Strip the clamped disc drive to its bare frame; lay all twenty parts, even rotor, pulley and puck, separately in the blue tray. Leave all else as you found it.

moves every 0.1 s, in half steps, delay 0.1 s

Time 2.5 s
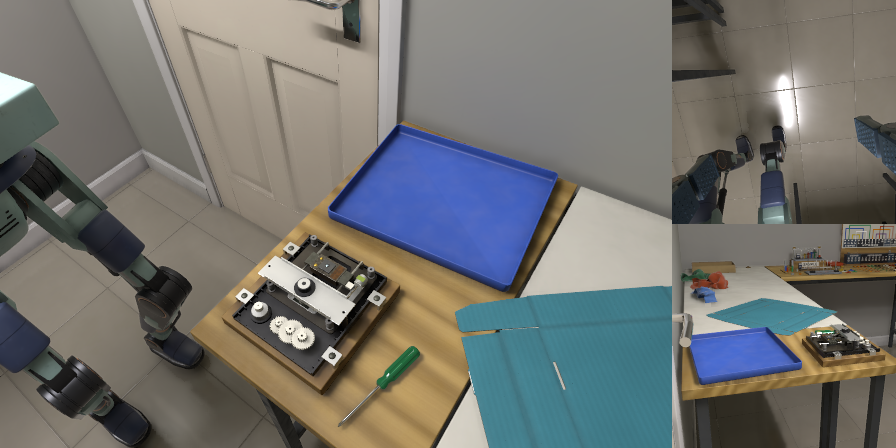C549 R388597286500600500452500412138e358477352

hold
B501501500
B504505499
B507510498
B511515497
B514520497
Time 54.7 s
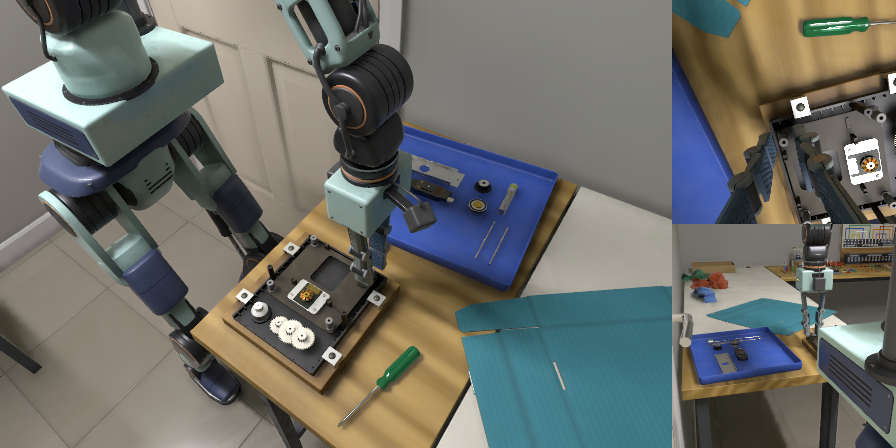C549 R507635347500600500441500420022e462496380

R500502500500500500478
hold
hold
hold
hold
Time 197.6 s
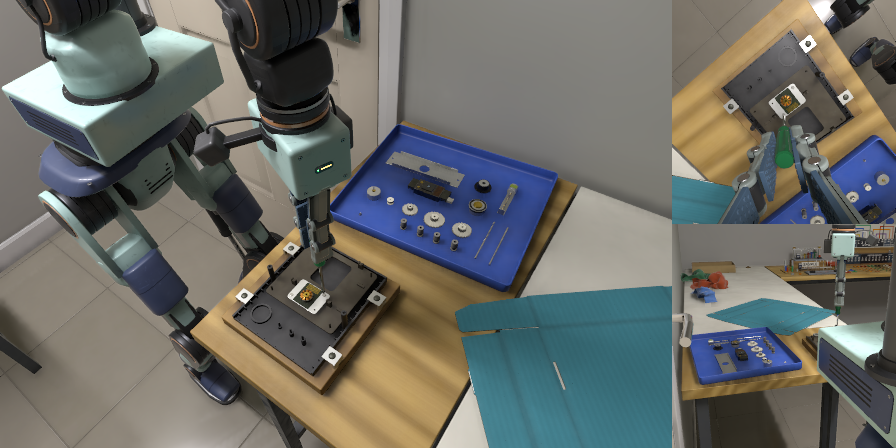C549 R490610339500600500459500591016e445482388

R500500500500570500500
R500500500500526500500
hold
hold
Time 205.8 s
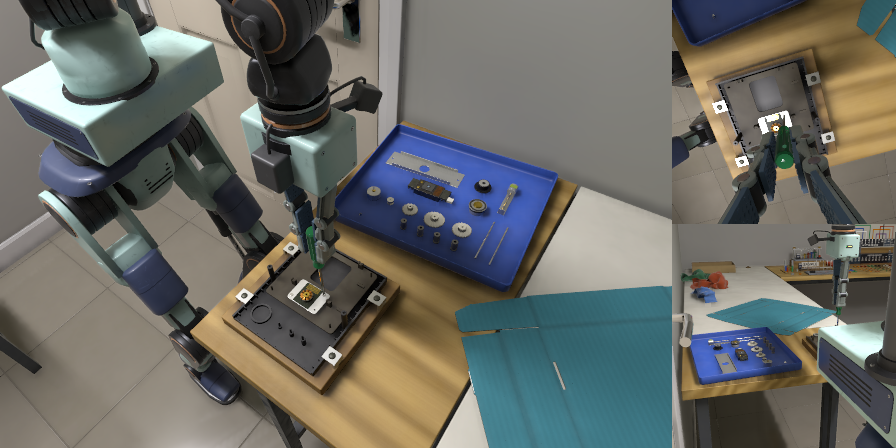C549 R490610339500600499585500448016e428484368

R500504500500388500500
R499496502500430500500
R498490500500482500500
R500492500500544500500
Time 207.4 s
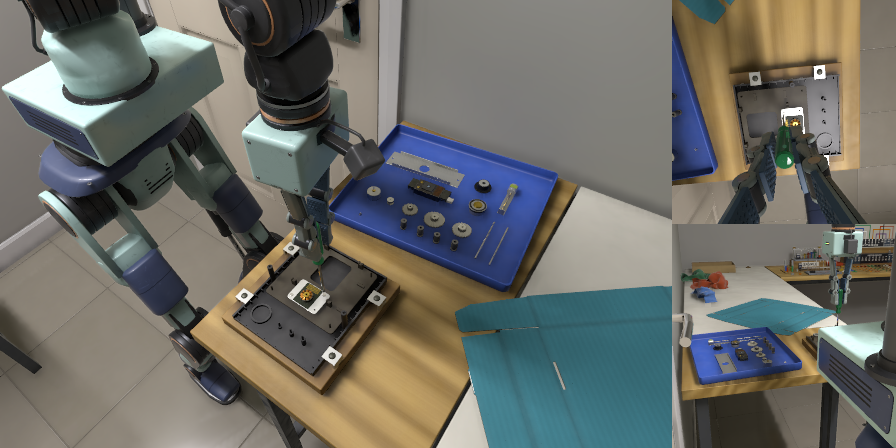C549 R490609339500600500445500417016e435482378

R500500500500620498500
R500500500500620498500
R500500500500620500500
R500502500500618500500
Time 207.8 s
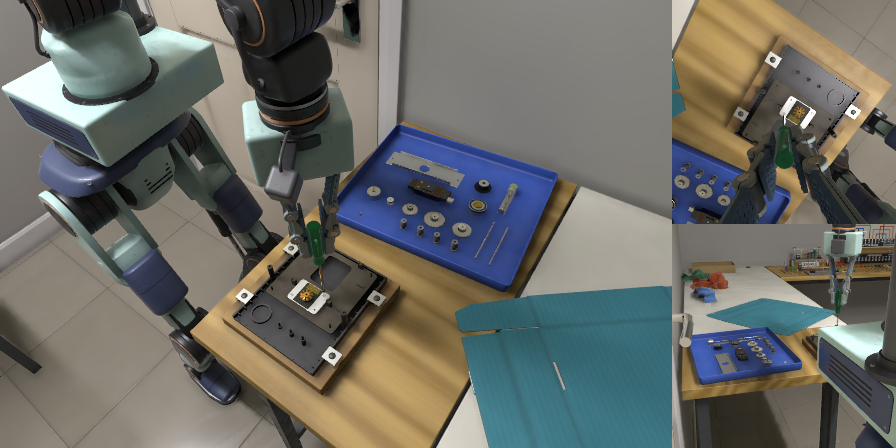C549 R490609339500600500400500492016e439481383

R500502500500618500500
R498502500500620500500
R500502500500620500500
R500502500500618500500e514502515
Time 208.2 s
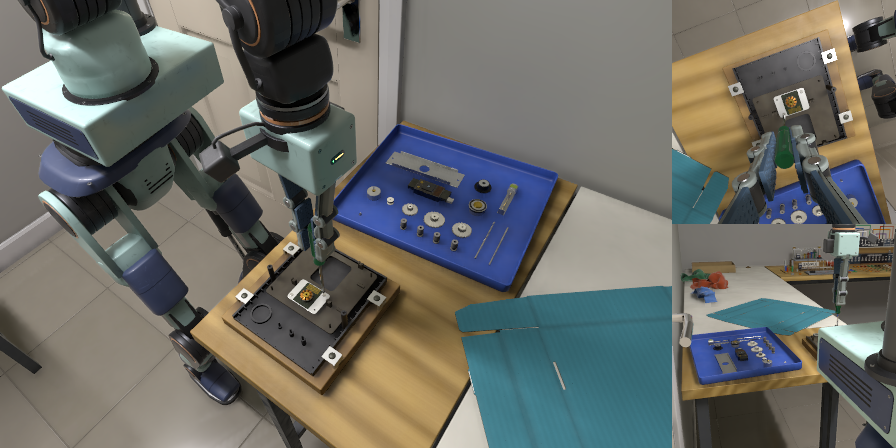C549 R490609339500600500432500573016e444481387

R500500500500610498500
R500500500500570498500
R500500500500526500500
hold
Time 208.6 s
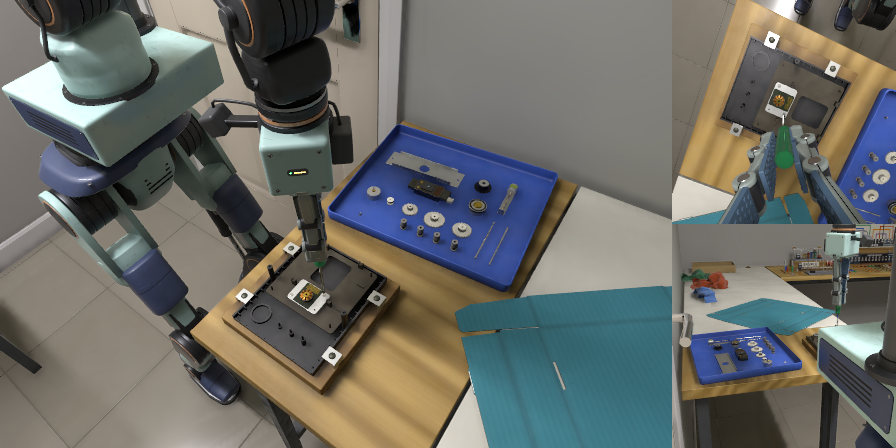C549 R490609339501600500498500600016e446482390

hold
R500500502500512500500
R500502500500522500500
R500506500500516500500
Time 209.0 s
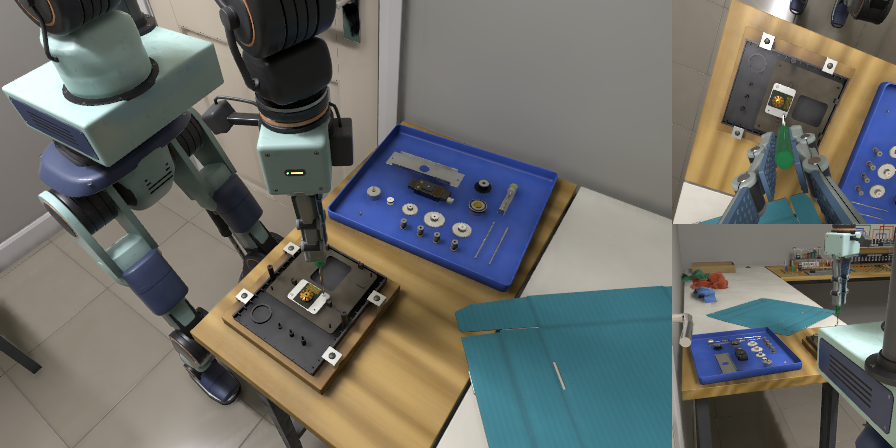C549 R490609339500600500504500600016e447482390

R502506500
R500504500
hold
hold
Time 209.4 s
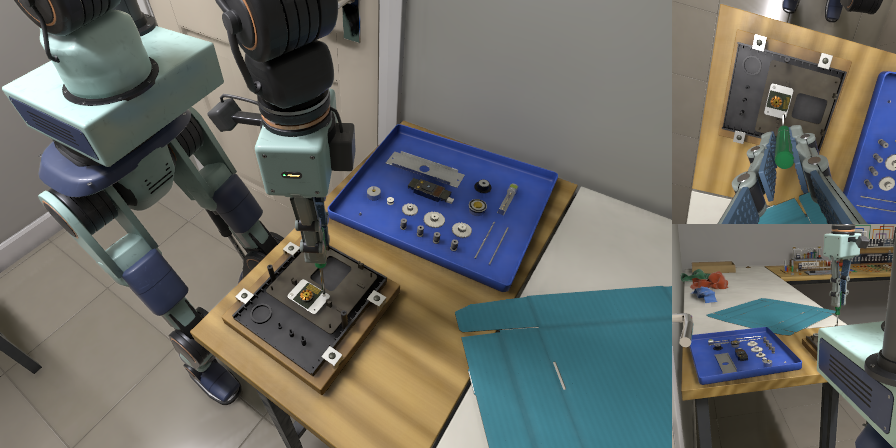C549 R490610339500600500512500599016e448482390

R500504500500482500500
R500504500500460500500
R500506500500426500500
R500506500500398502500
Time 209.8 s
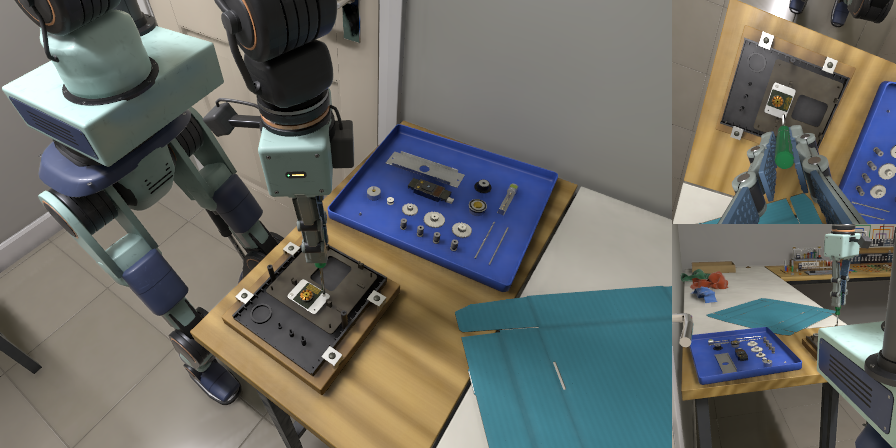C549 R490610339500600500497500600016e447482390

R500506500500384502500
R498506500500378500500
R498504500500378500500
R498504500500380500500
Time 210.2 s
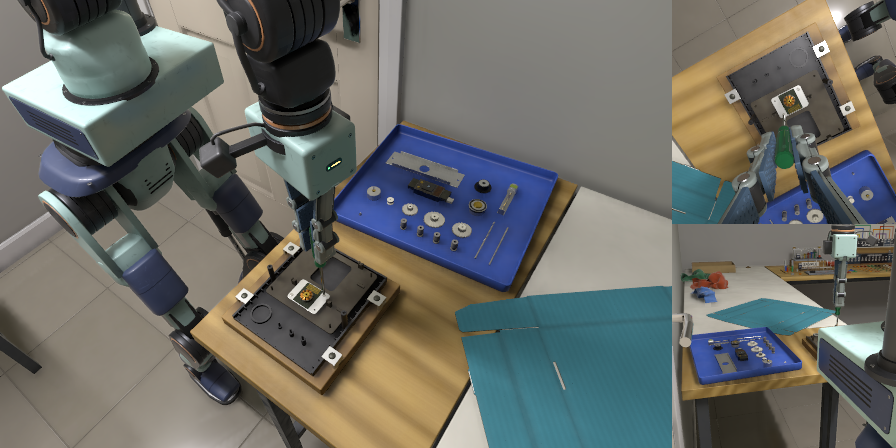C549 R490610339500600500426500567016e444482386

R500504500500380502500
R500504500500380500500
R500504500500380500500e478502470
R500504500500380500500
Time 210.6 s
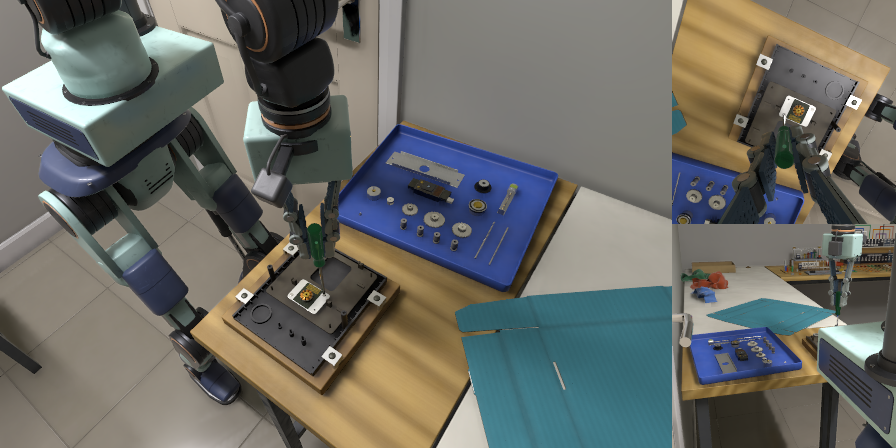C549 R490610339500600500401500485016e440482382

R500504500500380500500
R500504500500380500500
R500504500500378500500
R500504500500378502500
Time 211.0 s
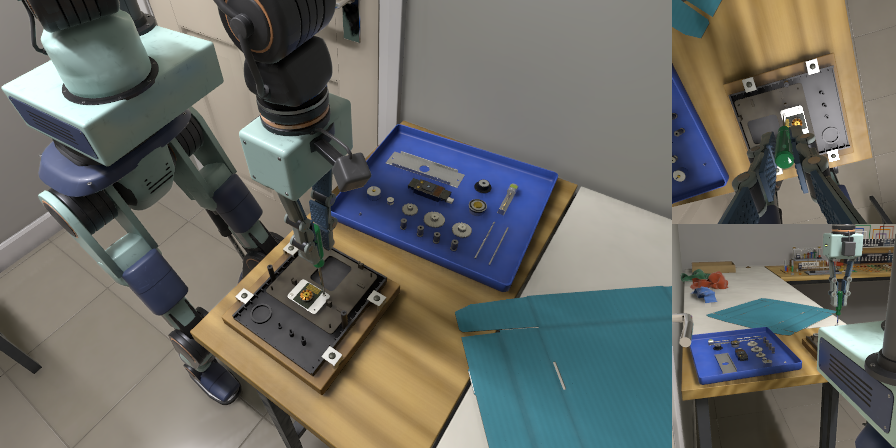C549 R490610339500600500449500414016e435482376

R500504500500380502500
R500504500500382500500
R498504500500380500500
R500504500500378500500e473512465
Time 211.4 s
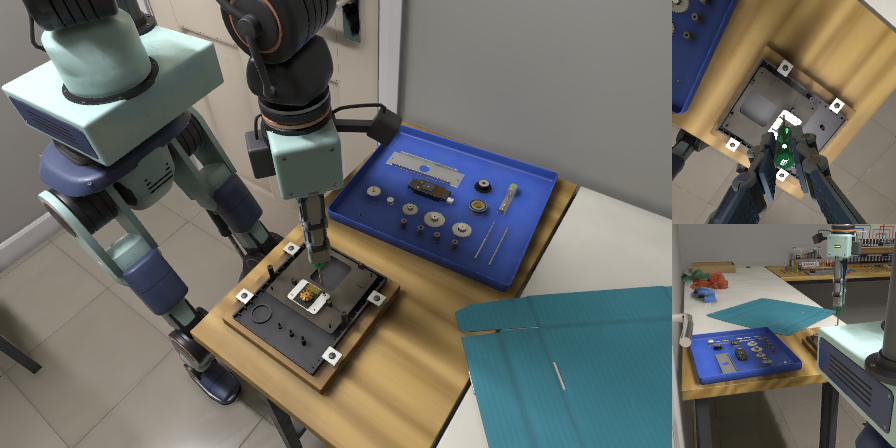C549 R490610339500600500534500406016e431483372

R500504500500378500500
R500504500500380500500
R500504500500380500500
R500504500500390502500
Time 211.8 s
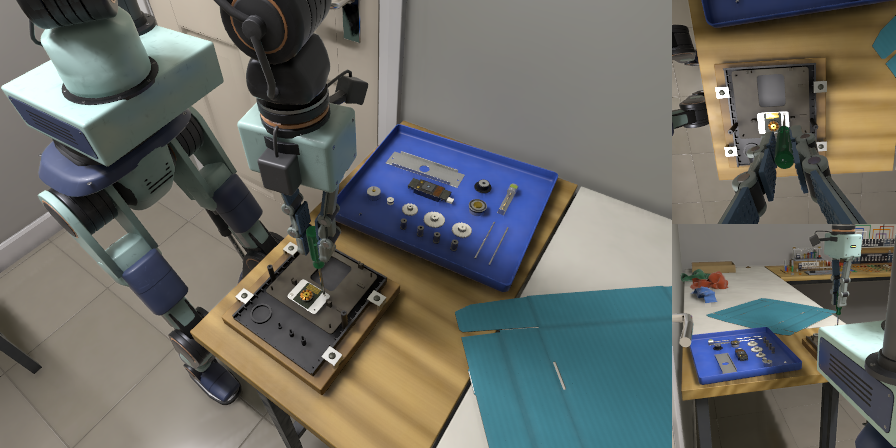C549 R490610339500600499595500469016e426485365

R500496500502428501500
R500490500502482500500
R500490500500544498500
R500496500500594500500
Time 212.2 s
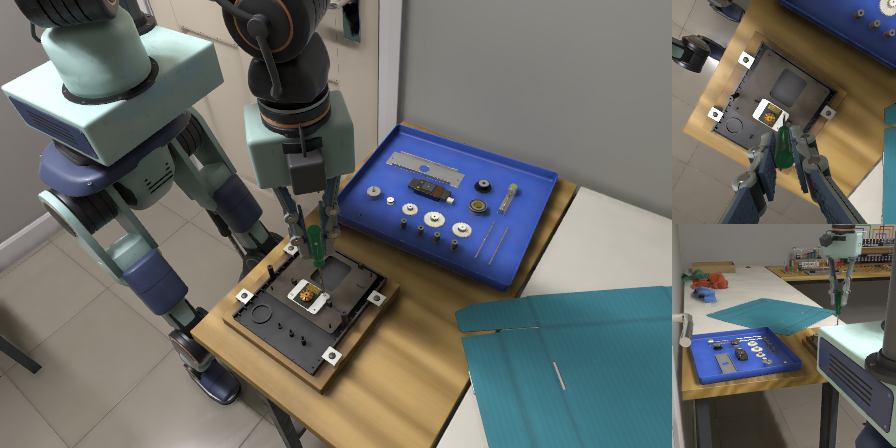C549 R490609339500600500598500519016e422487362

R500500500500612500500
R500500500500618500500
R500498500500620500500
R500500500500618500500
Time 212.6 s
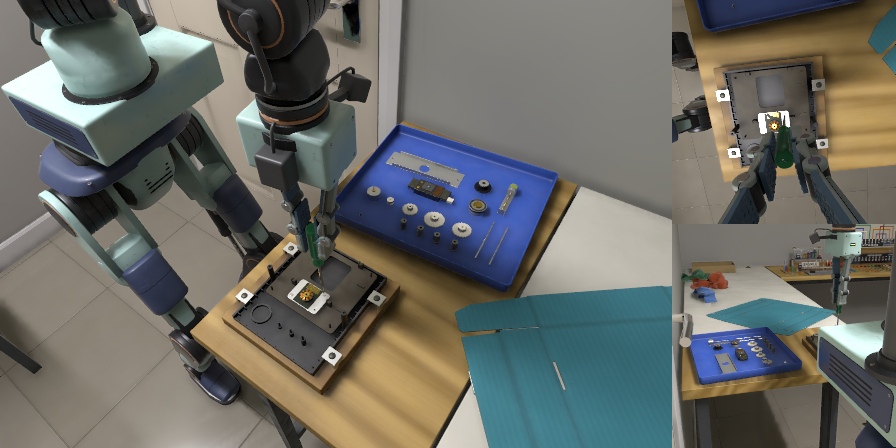C549 R490609339500600500583500444016e427484368

R500500500500618500500
R500500502500618500500e515494521
R500498500500620500500
R500500500500620500500
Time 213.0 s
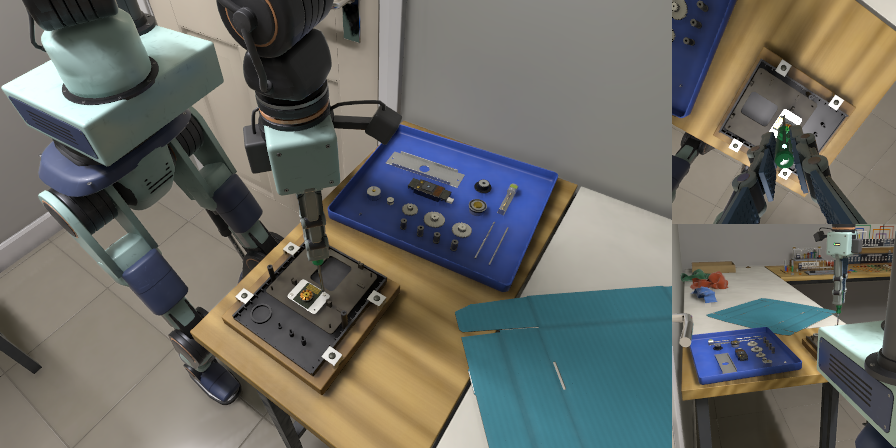C549 R490609339500600500508500400016e431482373

R500500500500618500500
R500500500500618500500
R500500500500618498500
R502500500500620498500
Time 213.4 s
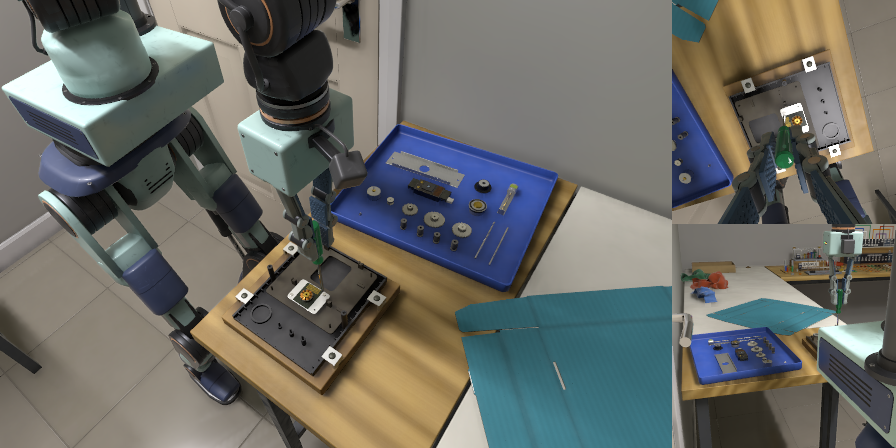C549 R490609339499600500428500431016e436481378

R500500500500620500500
R500500500500620500500
R500500500500618500500
R500502500500618500500
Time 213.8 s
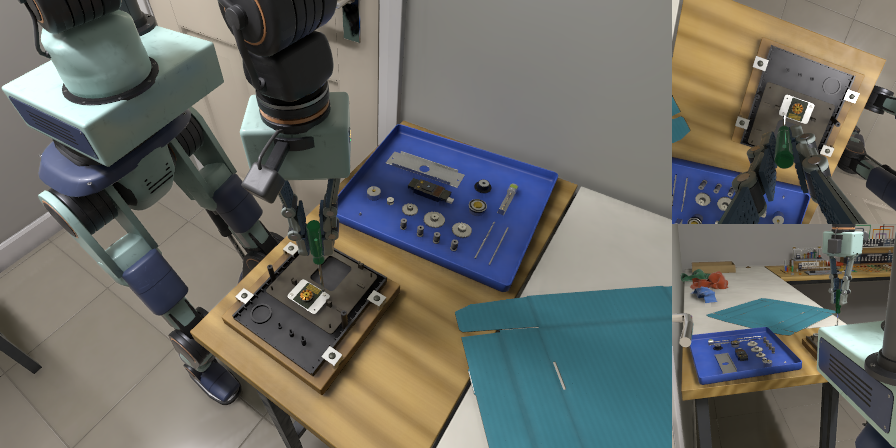C549 R490609339500600500401500515016e440481383

R500502500500622500500
R500502500500622498500e514502515
R500500500500616498500
R500500500500610500500
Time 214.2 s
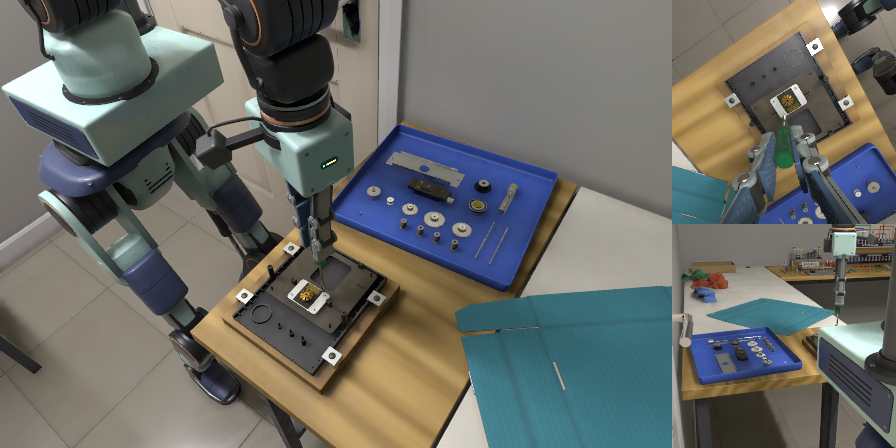C549 R490609339500600500450500587016e444481387

R500500500500568500500
R500500500500524500500
hold
hold
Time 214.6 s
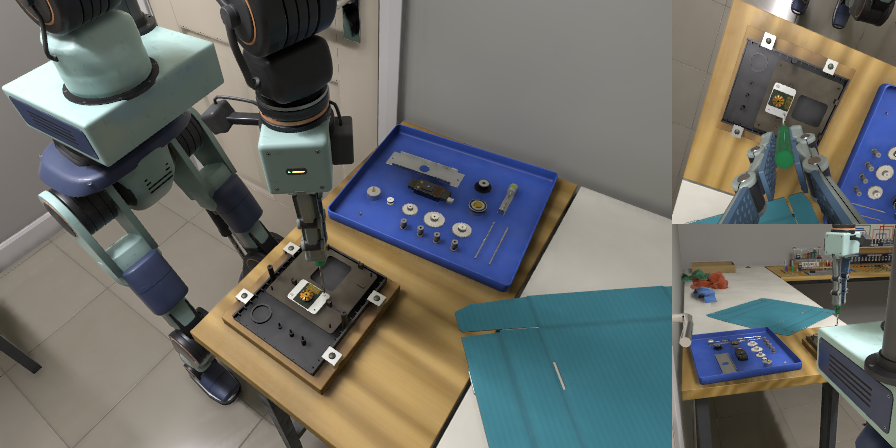C549 R490609339500600500501500600016e446482389

R500502500500510500500
R500504500500522500500
R500506500500518500500
R500506500
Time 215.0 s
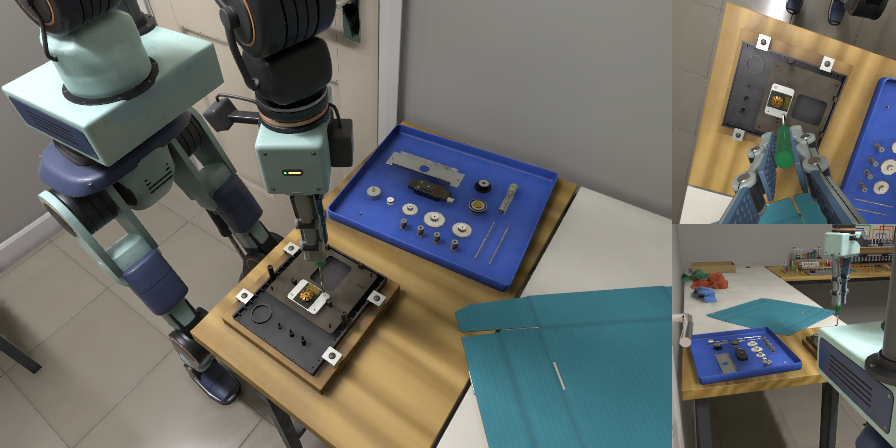C549 R490609339500600500509500600016e447482390

R500504500
hold
R500502500
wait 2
R500504500500482500500
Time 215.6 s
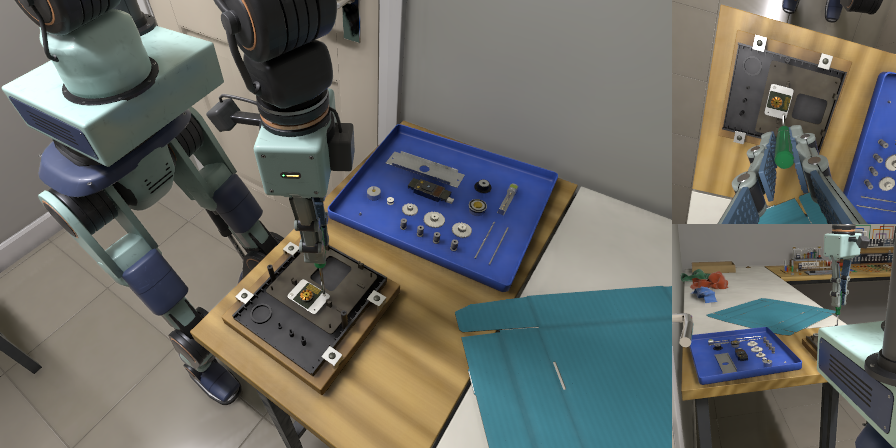C549 R490610339500600500512500599016e447482390

R500506500500460500500
R500506500500428500500
R500506500500396500500
R500506500500384500500
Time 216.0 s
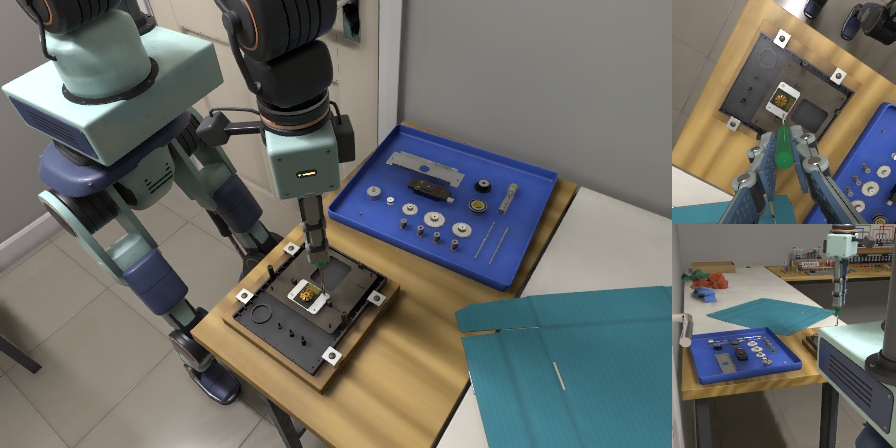C549 R490610339500600500472500596016e446482388

R500506500500382500500
R500506500500380500500
R500506500500382500500
R500506500500380500500e479502472
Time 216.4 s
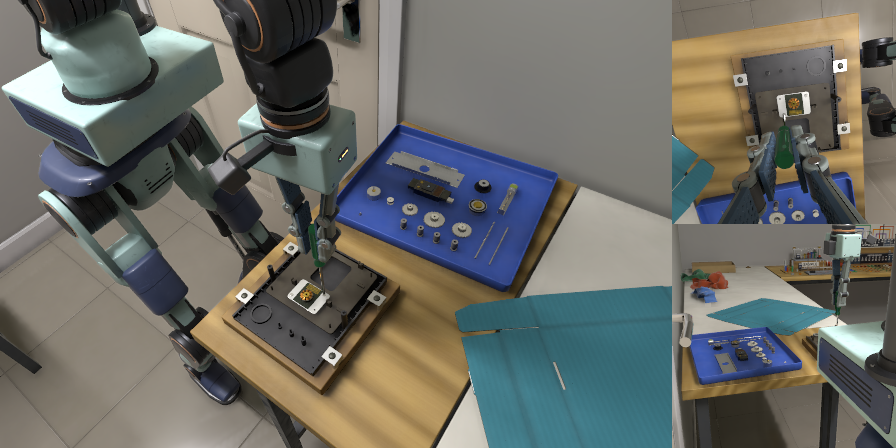C549 R490610339500600500408500539016e442482384

R500506500500380500500
R500506500500378500500
R500506500500378500500
R500506500500380500500
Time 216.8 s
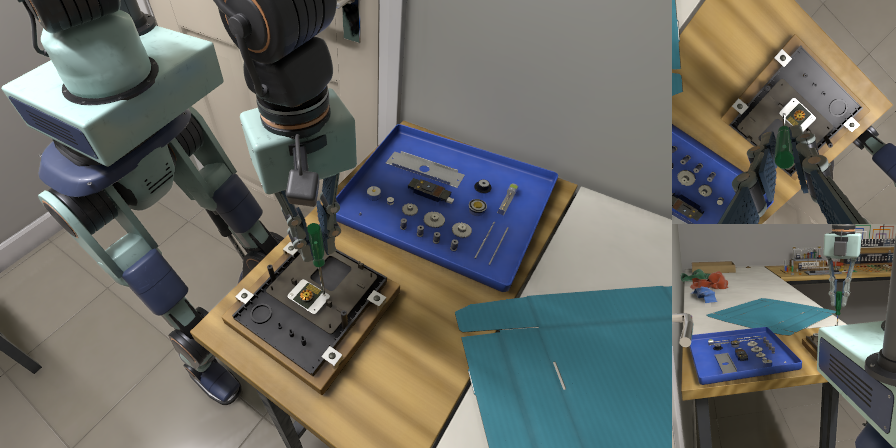C549 R490610339500600500412500453016e438482379

R500506500500382500500
R500506500500380500500
R500506500500380500500e476508469
R500506500500380500500
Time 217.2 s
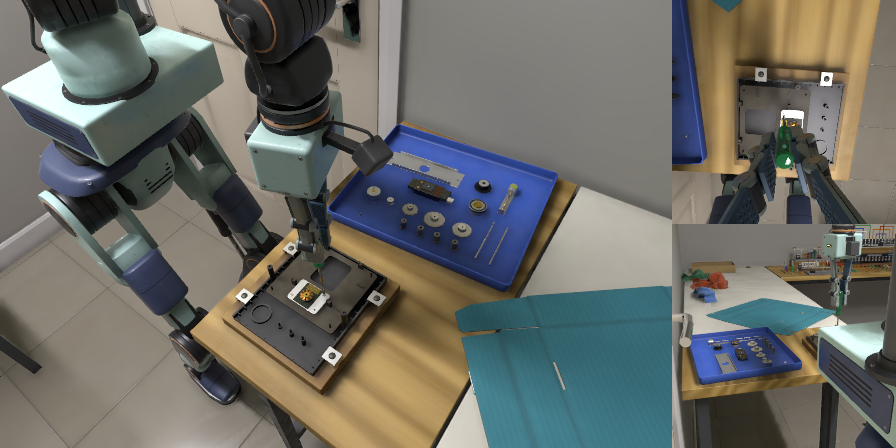C549 R490610339500600500480500402016e434482375

R500506500500378500500
R500506500500380500500
R500506500500380500500
R500506500500382500500
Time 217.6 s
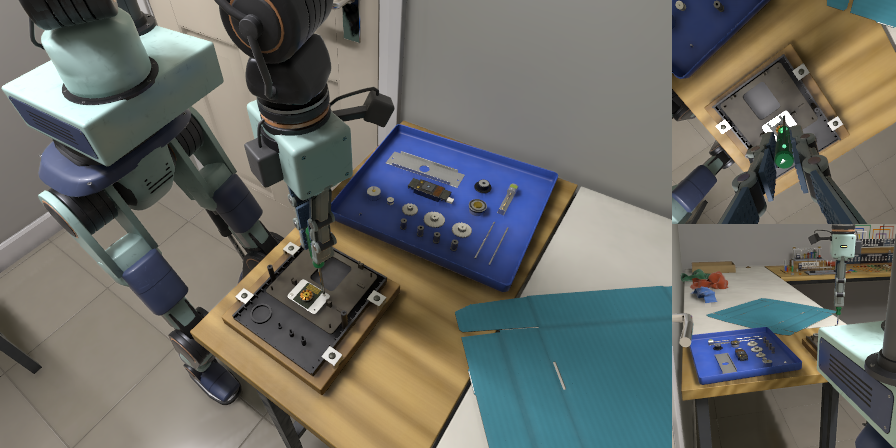C549 R490610339500600500563500423016e429484369

R500506500500378500500
R500506498500380500500e472520461
R500504498500386500500
R500498498500430500500
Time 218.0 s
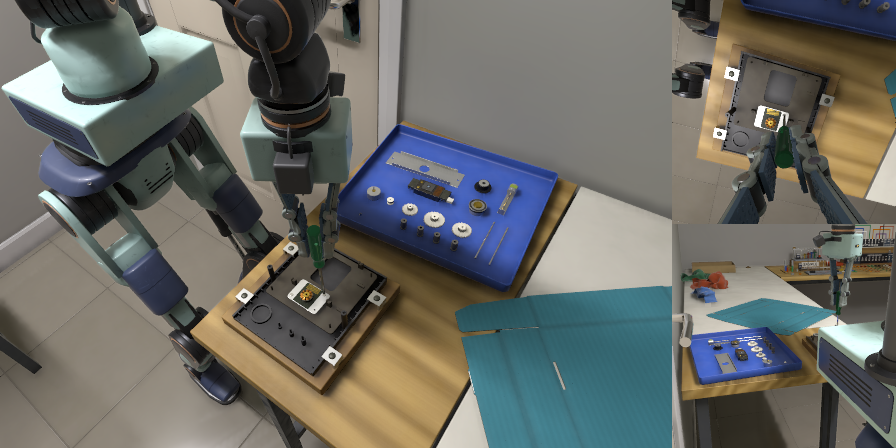C549 R490610339500600500600500501016e424487363

R500492500500482500500
R500490500500544500500
R500494500500594500500
R500498500500614500500
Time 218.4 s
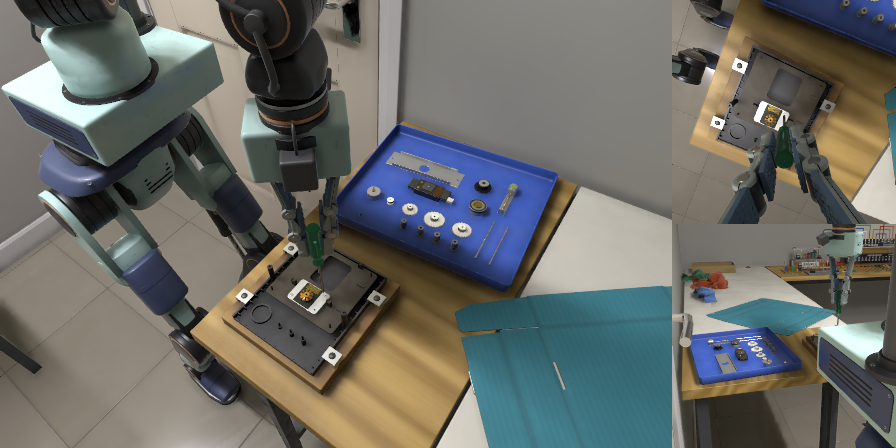C549 R490609339500600500600500496016e422487362

R500500500500620500500
R500500500500618500500
R500500500500620500500
R500500500500618500500
